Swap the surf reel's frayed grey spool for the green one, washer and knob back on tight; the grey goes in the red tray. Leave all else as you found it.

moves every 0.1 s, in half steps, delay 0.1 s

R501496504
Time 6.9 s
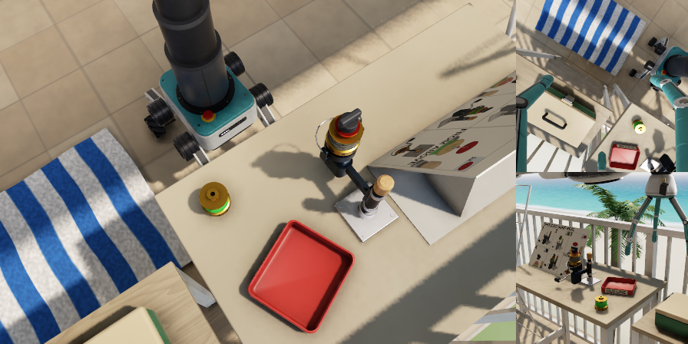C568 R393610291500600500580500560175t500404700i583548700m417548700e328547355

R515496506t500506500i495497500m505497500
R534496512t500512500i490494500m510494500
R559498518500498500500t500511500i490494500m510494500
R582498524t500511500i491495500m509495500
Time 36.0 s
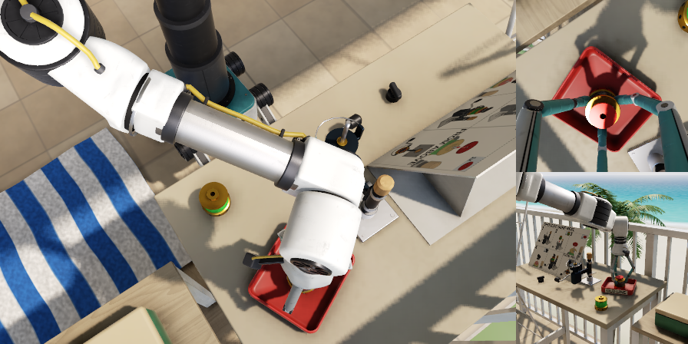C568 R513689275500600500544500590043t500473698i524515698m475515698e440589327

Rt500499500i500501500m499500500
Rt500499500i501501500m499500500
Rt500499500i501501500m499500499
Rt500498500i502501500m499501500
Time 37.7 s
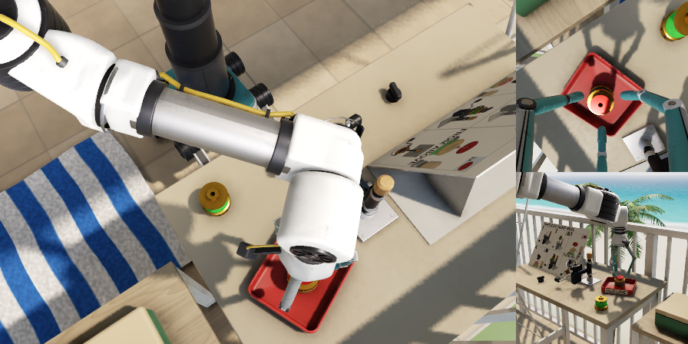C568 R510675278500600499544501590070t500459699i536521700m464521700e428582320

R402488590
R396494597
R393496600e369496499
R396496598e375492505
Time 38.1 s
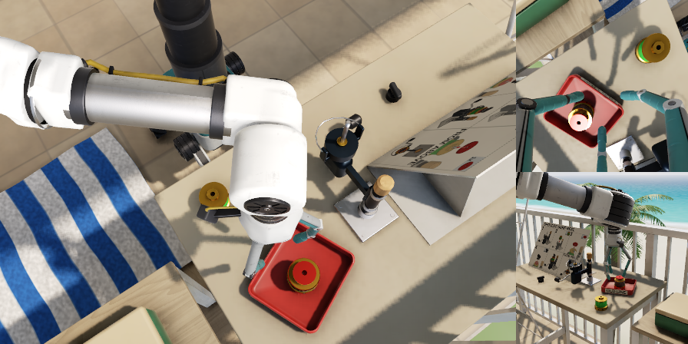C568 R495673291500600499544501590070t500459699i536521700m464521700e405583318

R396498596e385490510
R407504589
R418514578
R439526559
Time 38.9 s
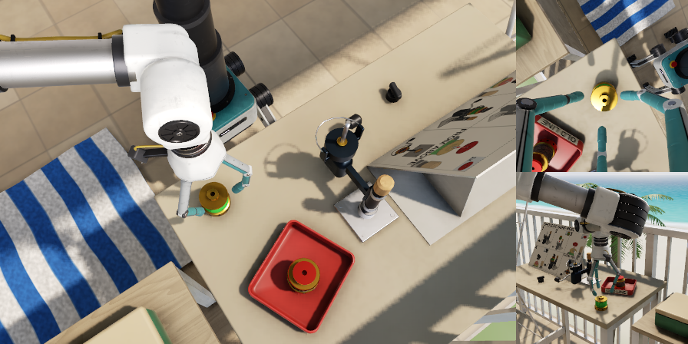C568 R472679311500600500544500590070t500459699i536521700m464521700e384584322

hold
R501500502
hold
R501500502
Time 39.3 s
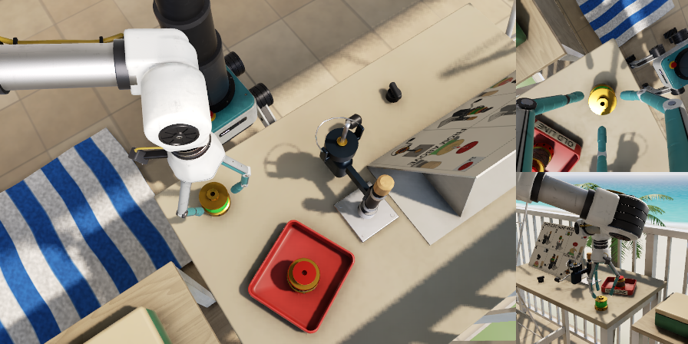C568 R471680312500600500544500590070t500459699i536521700m464521700e384584322

R501512504
R499526504
R499538504
R499540504
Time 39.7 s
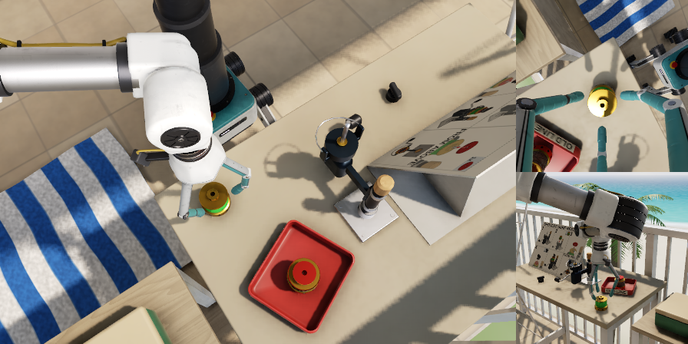C568 R471683312500600500544500590070t500459699i536521700m464521700e384586322

R501538504
R501532502
R501520502
hold
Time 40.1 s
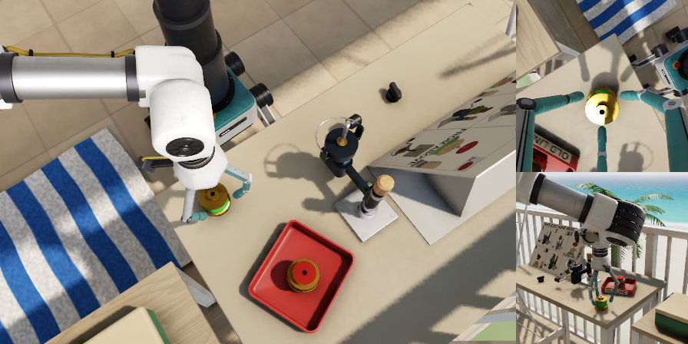C568 R472689312500600500544500590070t500459699i536521700m464521700e385588323

hold
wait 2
Rt500505501i495497500m505497500
Rt500511501i490494500m510494500
Rt500512500i489494500m511494500
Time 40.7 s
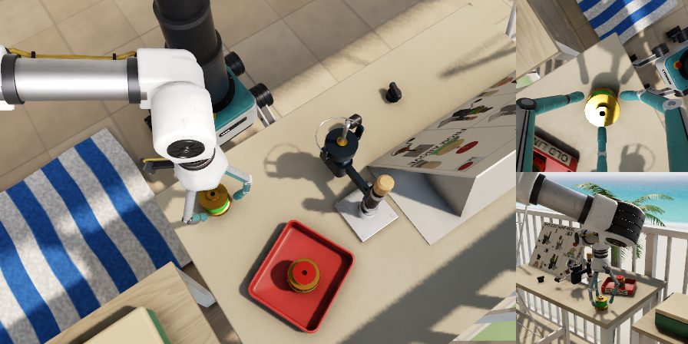C568 R472689312500600500544500590063t500463700i533519700m467519700e385588323

Rt500505499i494497499m506497499
Rt500517495i479488493m521488493
Rt500532489i461477484m538478484
Rt500541484i450471475m549472475
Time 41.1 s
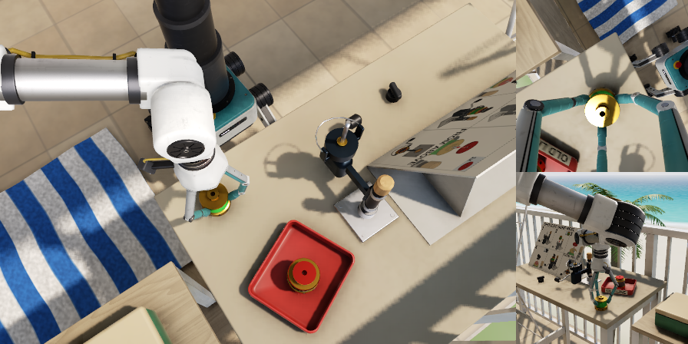C568 R471690312500600500544500590044t500472699i525515699m476515699e385588323

Rt500539485
R499488502i451471475m547470476
R499474502t500537486m547470475
R505452504
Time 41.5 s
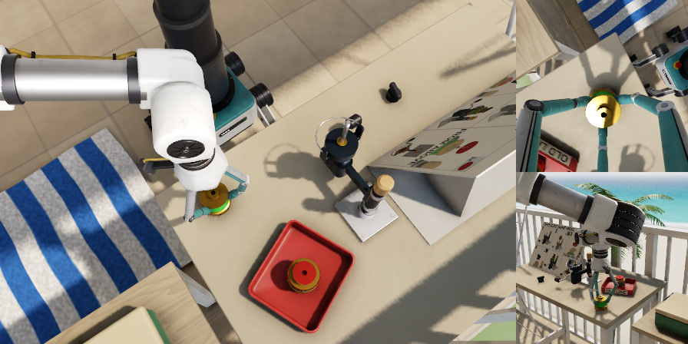C568 R471689312500600500544500590043t500474698i525515699m476515699e385588323

R513434506
R530418511
R551408517e533470481
R572400524
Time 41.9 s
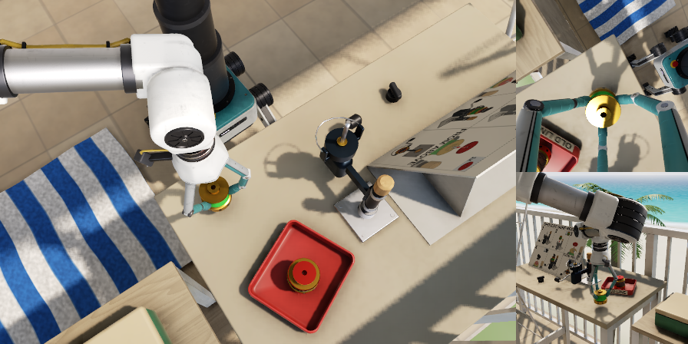C568 R474679312500600500544500590043t500474698i525515699m476515699e386584321

R586394528
R593388530
R595384530
R597384531
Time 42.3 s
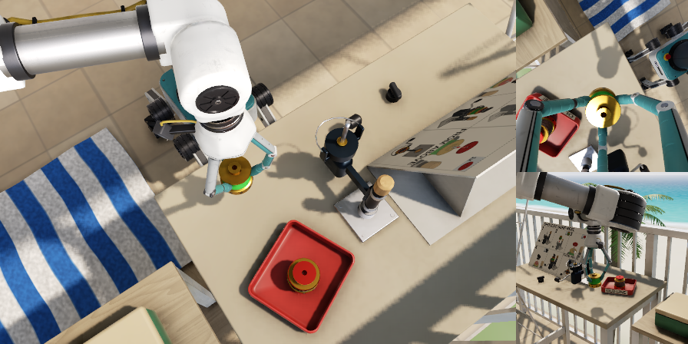C568 R487663316500600500544500590043t500474698i525515699m476515699e398580318

R599386531
R603390533
R607394534
R609406534e608458501
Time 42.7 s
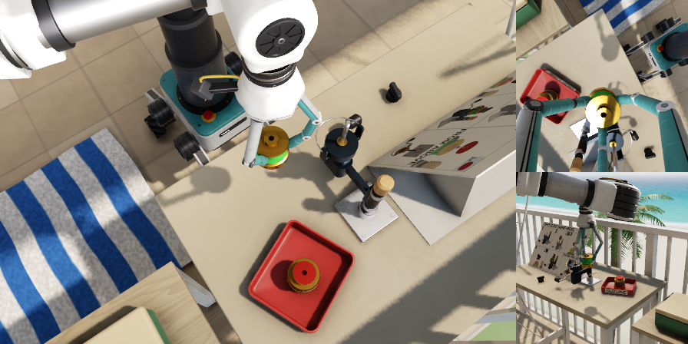C568 R503645321500600500544500590043t500474698i525515699m476515699e414574316

R613426535e610462508
R609450534
R599474533t500536487i451470474m548470475
R578494525
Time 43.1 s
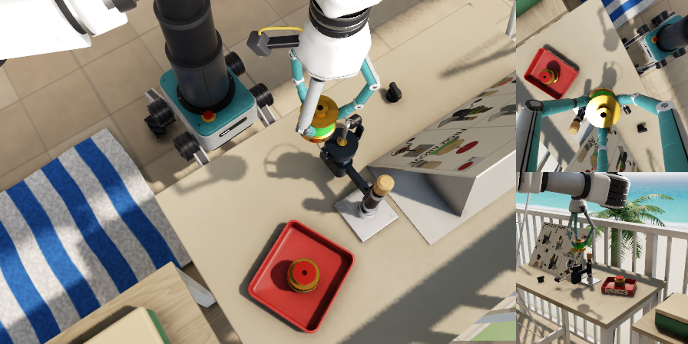C568 R521634326500600500544500590043t500474698i525515699m476515699e432569318

R553514520
R530522511
hold
hold
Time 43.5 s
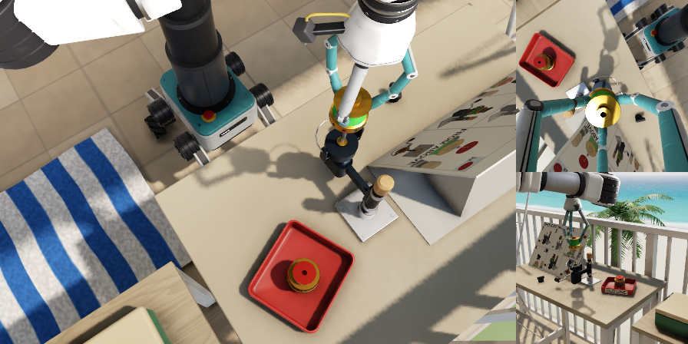C568 R530636328499600500544500590043t500474698i525515699m476515699e439571320

hold
hold
hold
R501504504
R501510504
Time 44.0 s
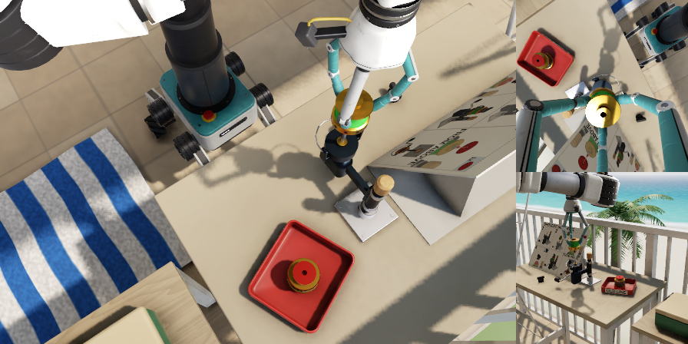C568 R530637329500600500544500590043t500474698i525515699m476515699e439571320

R501512504
R501510502
R499506502
R499506502i450471474
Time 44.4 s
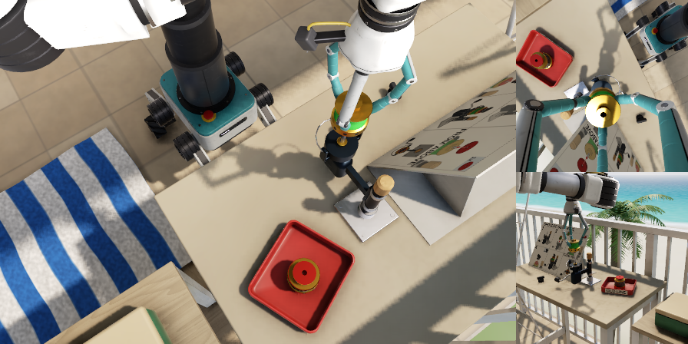C568 R530639329500600500544500590043t500474698i525515699m476515699e439572321

R499508504
R499508504
R501506504
hold
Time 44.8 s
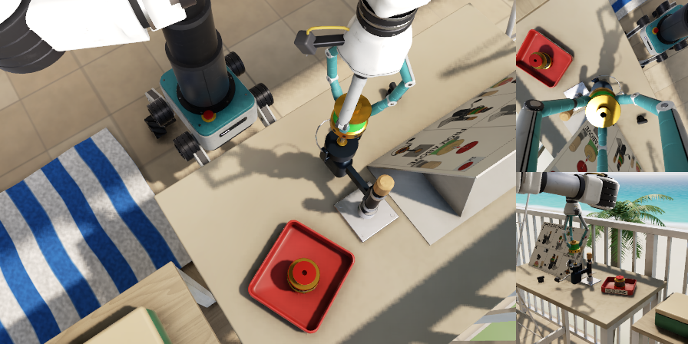C568 R530641329500600500544500590043t500474698i525515699m476515699e438573321

hold
hold
R499512502
R499528502
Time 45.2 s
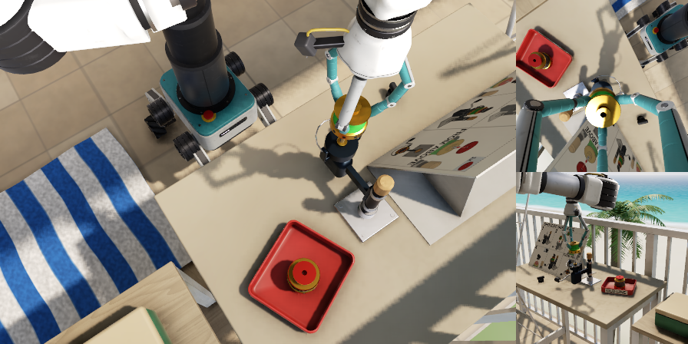C568 R530641329500600500544500590043t500474698i525515699m476515699e439573321

R499544504
R501554504
R501556504
R501554504
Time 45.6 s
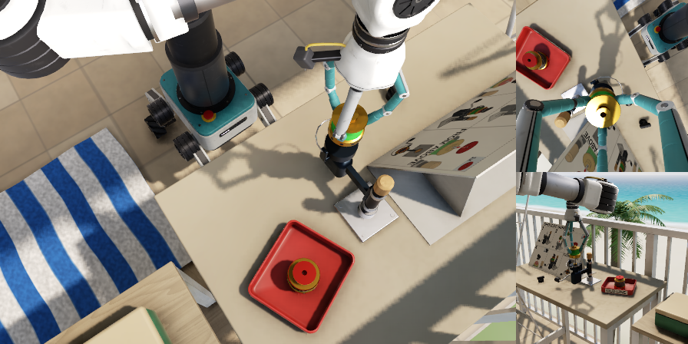C568 R530650328500600500544500590043t500473698i524515699m476515699e438577322

R501544504
R501532504
R501522504
hold
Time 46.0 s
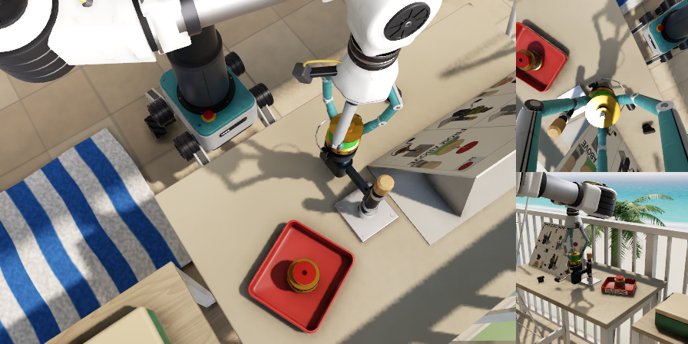C568 R530656328500600500544500590043t500473698i524515699m476514698e438580323

R501502504
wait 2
Rt500519495i473484490m526484490
Rt500499500i500500501m500500501
Ri501500500m499500500
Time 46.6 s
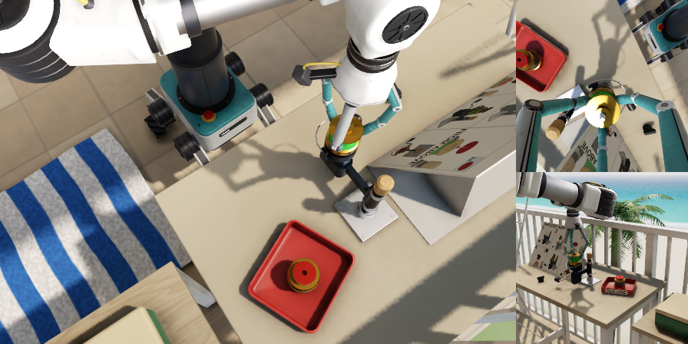C568 R530656329500600500544500590045t500471698i525515699m475514699e438581323

Rt500499500i501501500m499501500
Ri501501500m499501500
Rt500499500i501501500m498501500
Rt500492500i507504500m493504500
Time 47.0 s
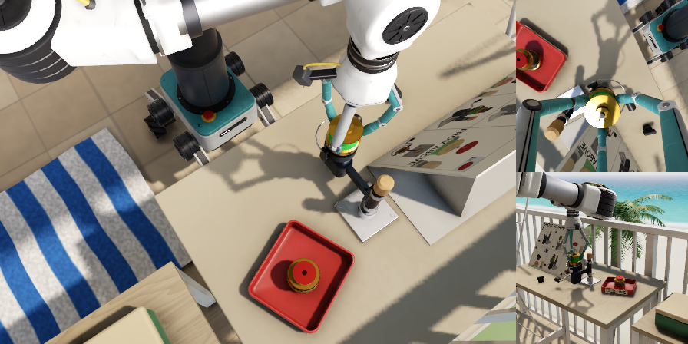C568 R530657329500600500544500590049t500469698i527516699m473516699e438581323

Rt500489501
Rt500493501m495503500
Rt500499501
R499490502
R501474502
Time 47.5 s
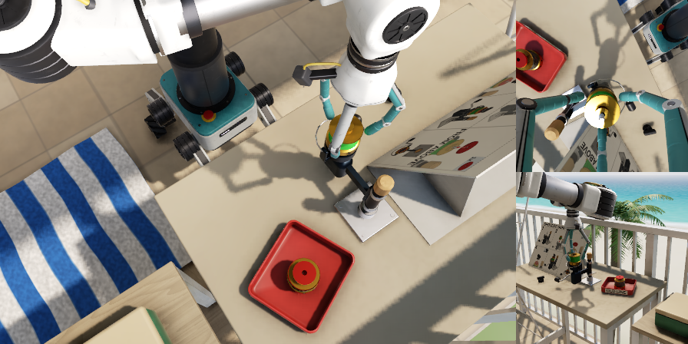C568 R530657329500600500544500590065t500461699i534520699m466520699e438581323

R501456502
R501440502e500470492
R498430499e499462489
R496424493
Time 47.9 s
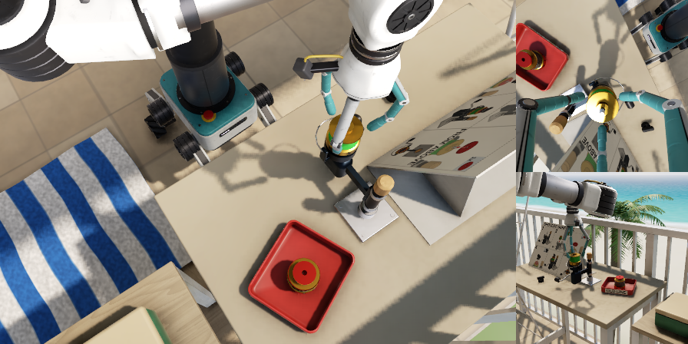C568 R530650328500600500544500590065t500461699i534520699m466520699e438577322

R488434469
R477456437
R468488405
R462522389
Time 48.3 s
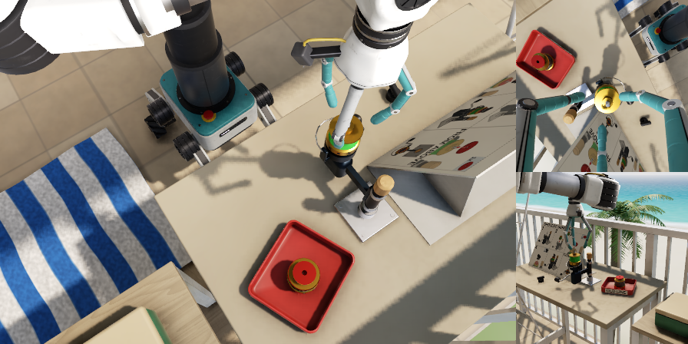C568 R528641322500600500544500590065t500461699i534520699m466520699e435572320

R461552384
R461570386
R462582391
R463588393
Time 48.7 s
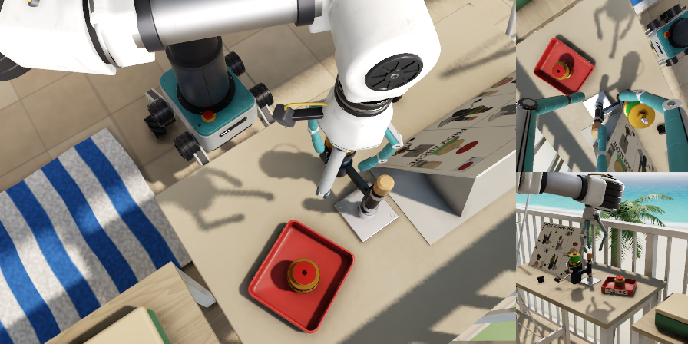C568 R522649304500600501544499590065t500461699i534520699m466520699e431575319

R464590397
R466590402e512526510
R469584409e517522511
R472576419
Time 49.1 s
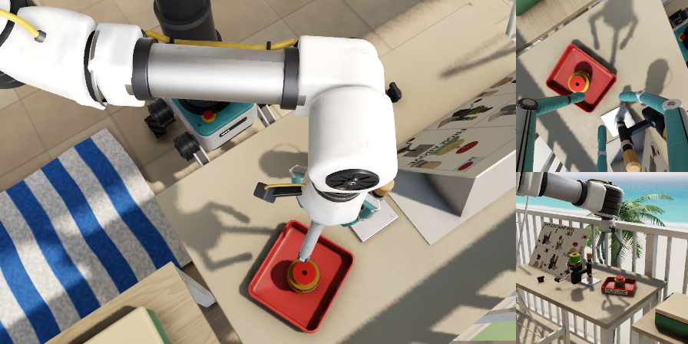C568 R516664287500600501544499590065t500461699i534520699m466520699e432579321

R477566437
R483560458
R490548476
hold
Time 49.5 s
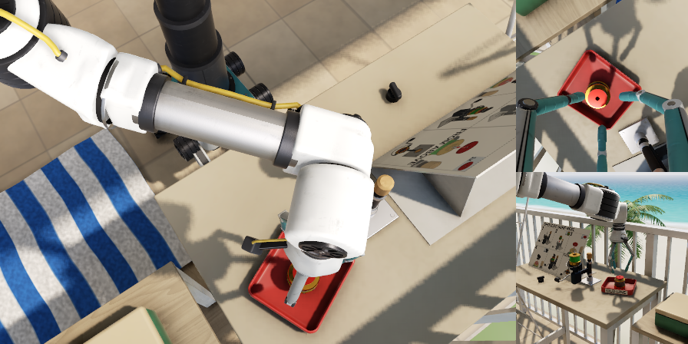C568 R513675276500600501544499590065t500461699i534520699m466520699e436583323

hold
hold
hold
hold
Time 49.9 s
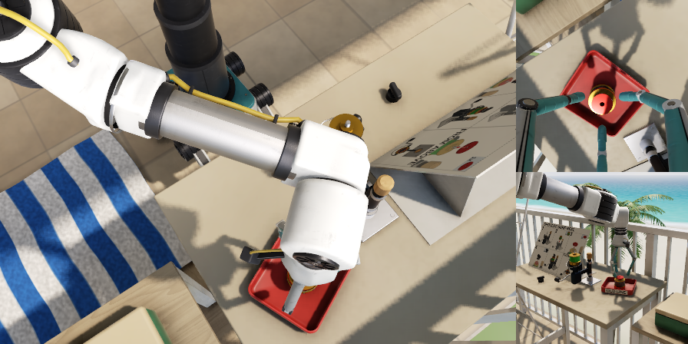C568 R513678275500600500544500590065t500461699i534520699m466520699e436584323

R501510504
R501520504
R501526504
R501524504
R499516504
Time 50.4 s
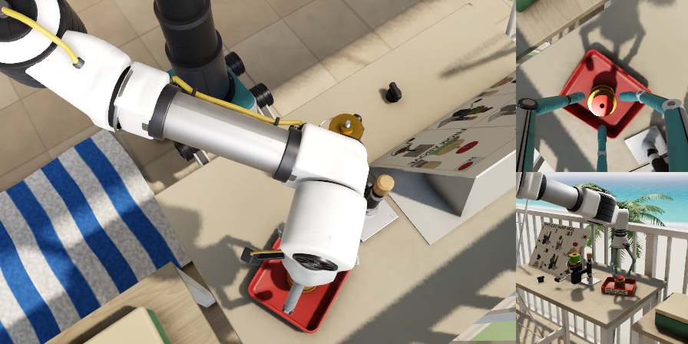C568 R513681275500600500544500590065t500461699i534520699m466520699e438585325

R499508504
hold
hold
hold
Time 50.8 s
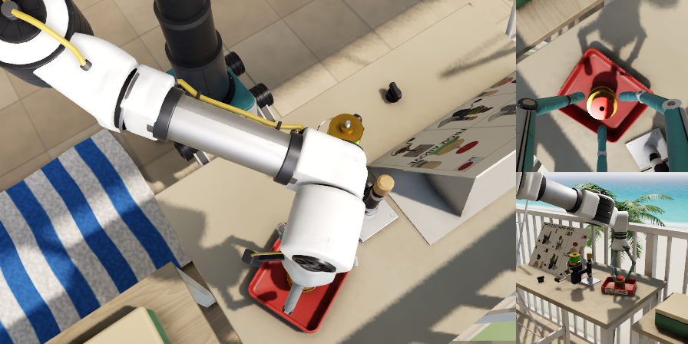C568 R513683275500600500544500590065t500461699i534520699m466520699e438586325

Rt500503500i498499500m502499500
Rt500508500i493496500m507496500
Rt500512500i490494500m510494500
Rt500512500i490494500m510494500
Rt500510500i490494500m510494500
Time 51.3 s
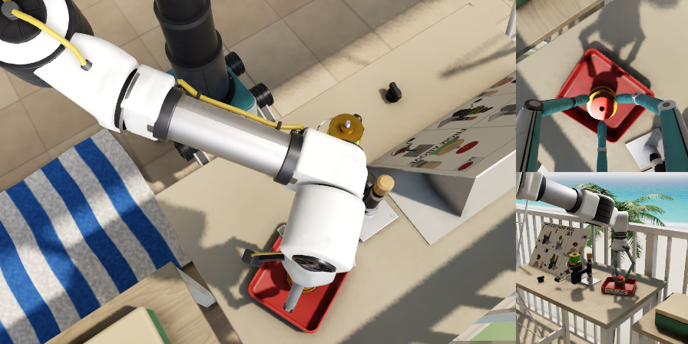C568 R513683275500600500544500590041t500474699i524514699m476514699e438586325

Rt500504499i496497499m504497499
Rt500507497i491495497m509495497
Rt500509497i488493496m511494496
R499494504i489494497
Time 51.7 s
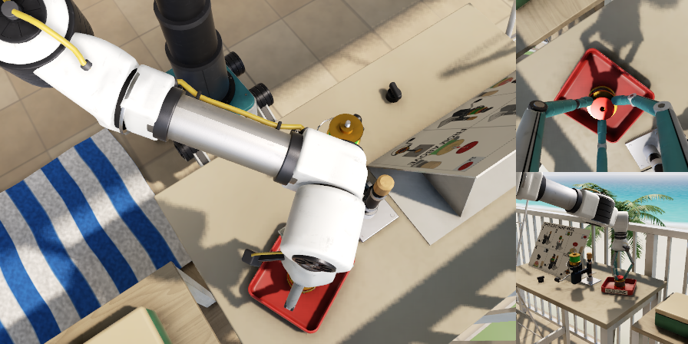C568 R513683275500600500544500590035t500477698i521512699m479513699e438586325

R499482504
R500464506m510493497
R504444514
R509430528
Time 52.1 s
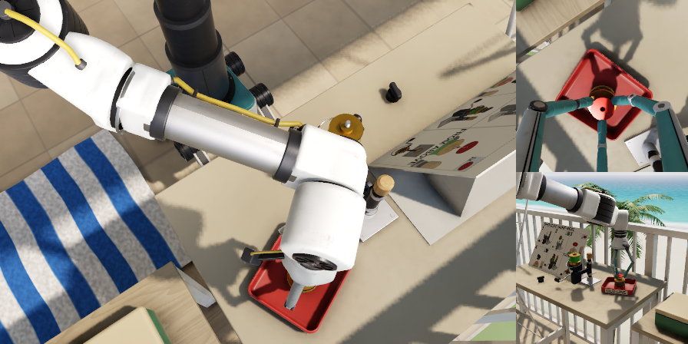C568 R513679276500600500544500590034t500478698i521512699m479512699e436584324

R516422551
R521416571e472468481
R530410590
R531406601
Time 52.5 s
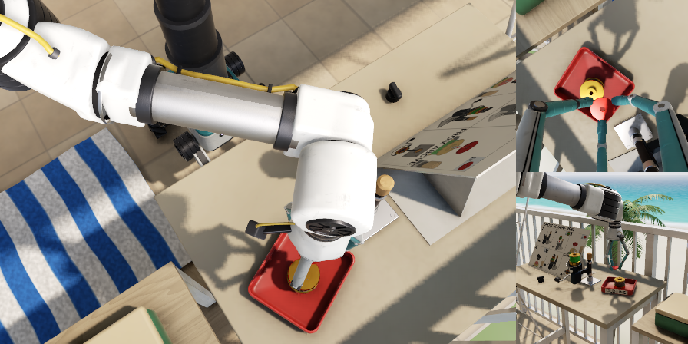C568 R516666285500600499544500590034t500478698i521512699m479512699e431580321

R534402610
R533402612
R535406615
R536414617
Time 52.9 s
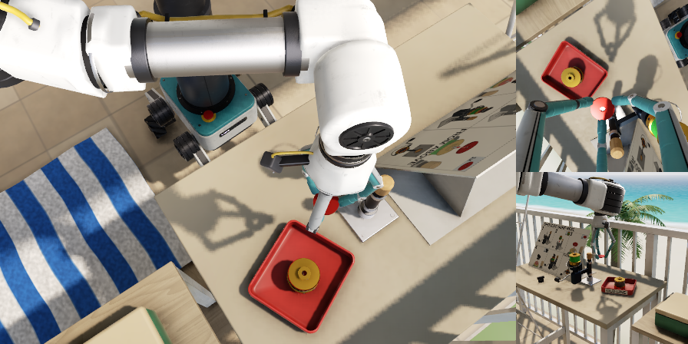C568 R521651302500600499544501590034t500478698i521512699m479512699e431575319

R538430618e527476502
R537446615
R533468606
R529488592
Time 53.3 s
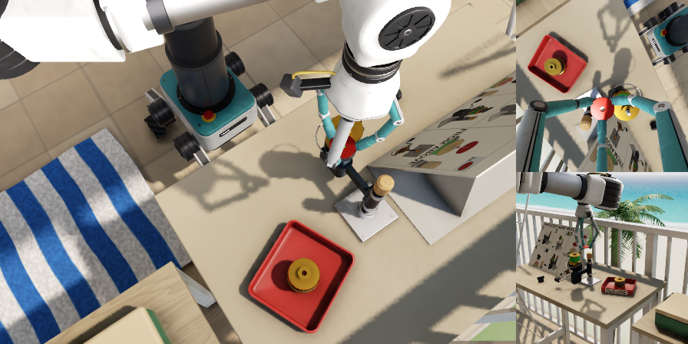C568 R527642320500600499544501590034t500478698i521512699m479512699e435572320

R520508566
R514522544
R506520523
R503512511
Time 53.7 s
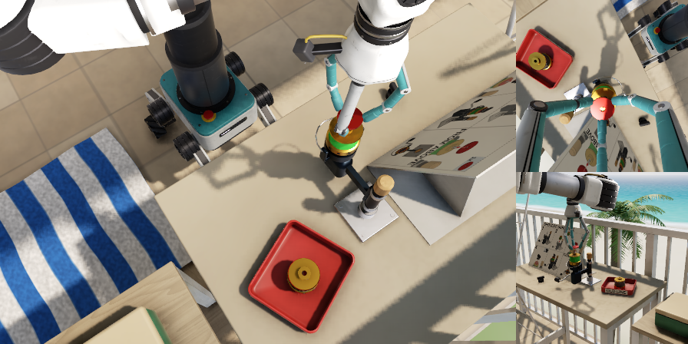C568 R530644328500600500544500590034t500478698i521512699m479512699e438574321

hold
hold
hold
R499504502
R500510500t500507499i489494497m511494497
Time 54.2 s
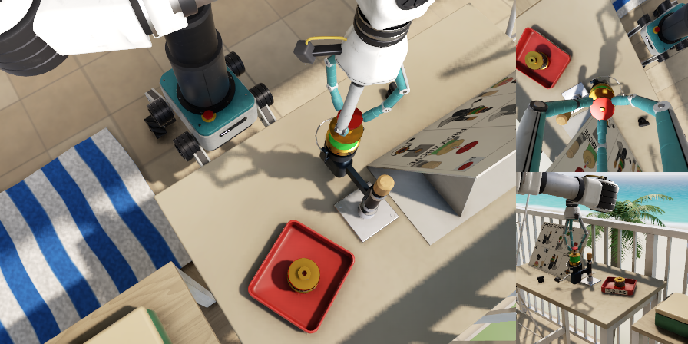C568 R530645329500600500544500590034t500478698i521512699m479512699e438575321

R498512499
R500510500
R499510502
R499510502
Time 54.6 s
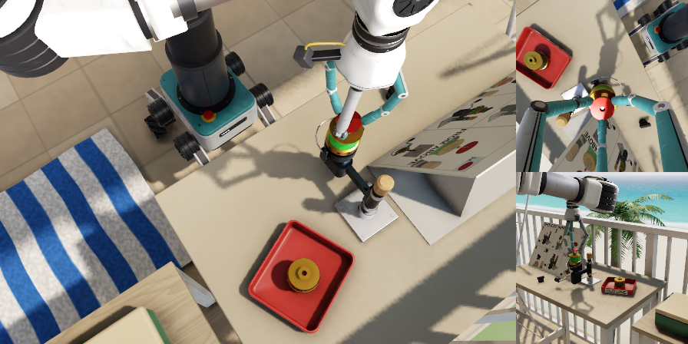C568 R530647328500600500544500590034t500477699i521512699m479512699e438576321

hold
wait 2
R501498504
hold
hold
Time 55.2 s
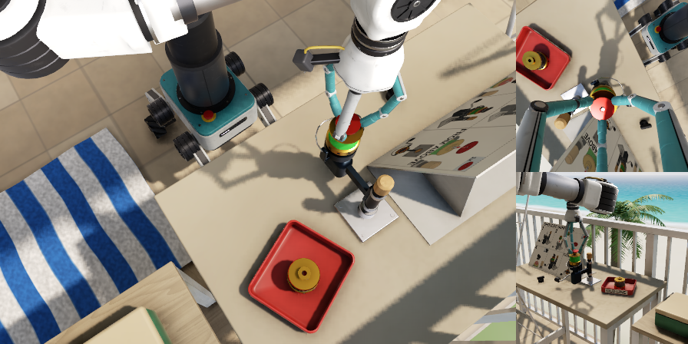C568 R530648328500600500544500590034t500477699i521512699m479512699e438576322

R501502504
R501506504
R499508502
R499508502
hold
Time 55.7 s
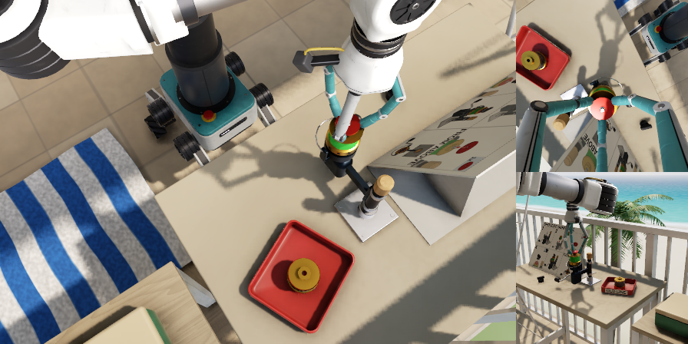C568 R530649328500600500544500590034t500477699i521512699m479512699e438577322

hold
hold
hold
Rt500504499i494497499m505497499
Rt500499500i500500501m500500501
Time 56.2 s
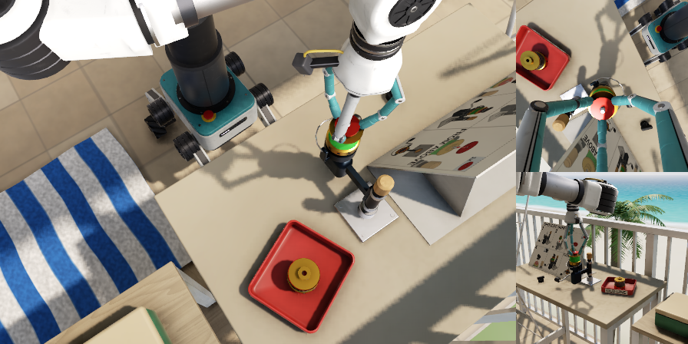C568 R530650328500600500544500590035t500477699i521512699m479512699e438577322

Ri501500500m499500500
Rt500498500i501501499m499501499
Rt500498500i502501499m499501499
Rt500497500i502501500m498501500
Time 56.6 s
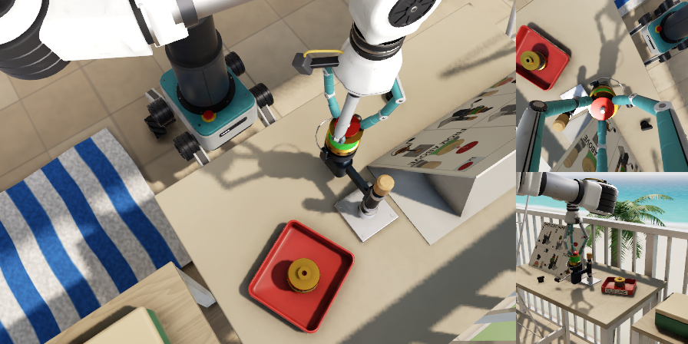C568 R530650328500600500544500590039t500475699i523513699m477514699e438577322

Rt500492500i506503500m494503500
hold
Ri503502500m496502500
Rm499501501
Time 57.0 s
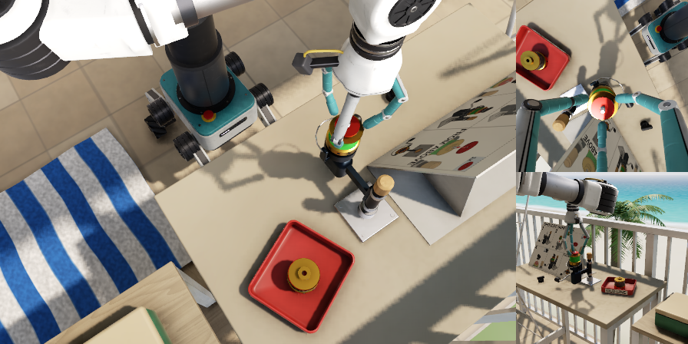C568 R530650328500600500544500590053t500467699i528516699m471517699e438577322

R501490502
R501476504
R503456505
R502440507i501500501
R513438519500498500500
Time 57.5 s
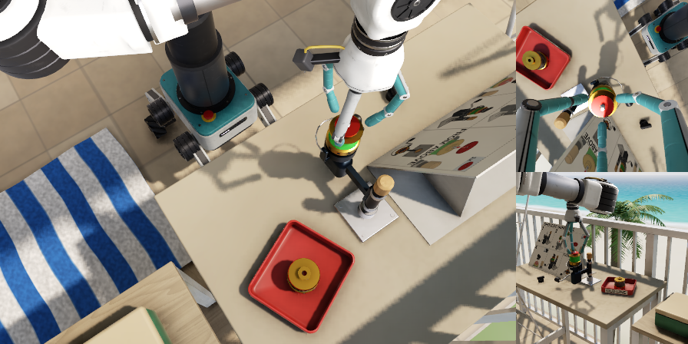C568 R530646328500600500544500590053t500467699i528517699m471517700e438575321

R530446540500494500500
R552470565500490500500
R567506584499488502500
R573540591499488502500e577518542
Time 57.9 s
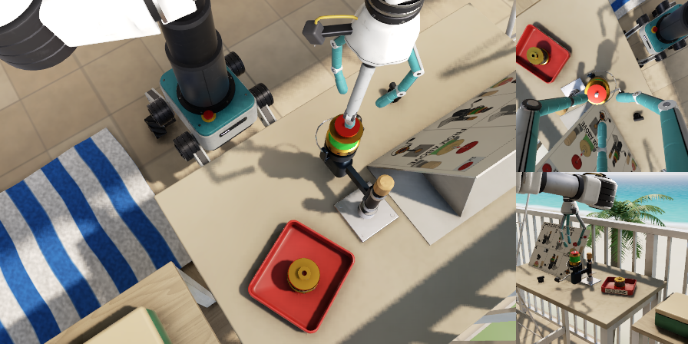C568 R535639335500600500541500591054t500467699i529517700m471517700e446573324

R573568591500486500500e576530547
R570586588500486500500e568538552
R565598584501486498500
R562602579499486498500
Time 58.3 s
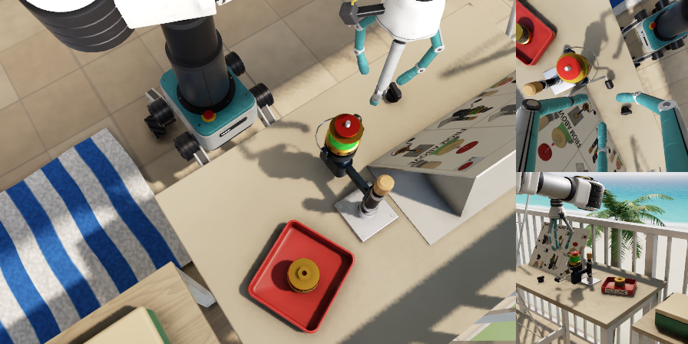C568 R546650349499600500534500594054t500467699i529517700m471517700e458578332

R560604578499486498500
R559604576499486498500
R558602573500486500500
R553596568500488500500
